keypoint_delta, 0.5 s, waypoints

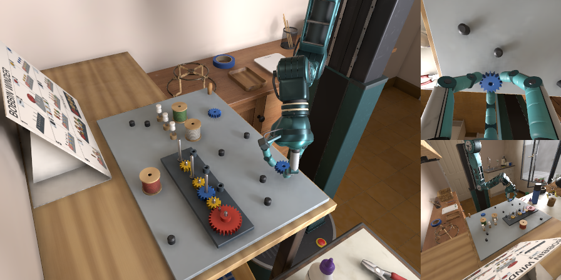R 198 566 547, 0 100 0, -8 0 100, 39, tips 0 -27 151, 24 14 152, -24 14 152. Base. Camera 1537, 1 66 75, 100 -1 0

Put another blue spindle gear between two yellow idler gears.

R312427484494501515508500486t500506498i491495497m509495497 B500500500
